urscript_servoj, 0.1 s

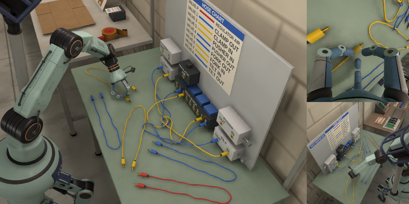R joints -59 40 90 134 -69 17, 353 365 29, 37 -46 -81, -41 -86 30, 22, tips 0 -19 133, 16 9 133, -16 10 132. Torso joints 221. Base. Camera 485 -798 1105, 1 72 -70, 100 -2 0
servoj([-1.0307, 0.7036, 1.5649, 2.3374, -1.1965, 0.2901])
rq_move(215)
set_thumb([0.000, -0.019, 0.133])
set_index([0.016, 0.009, 0.133])
set_middle([-0.016, 0.010, 0.132])
set_torso([0.221])
set_base([0.000, 0.000, 0.0000])

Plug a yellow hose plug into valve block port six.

servoj([-1.0374, 0.7121, 1.5524, 2.3394, -1.2047, 0.2969])
rq_move(216)
set_middle([-0.017, 0.010, 0.133])
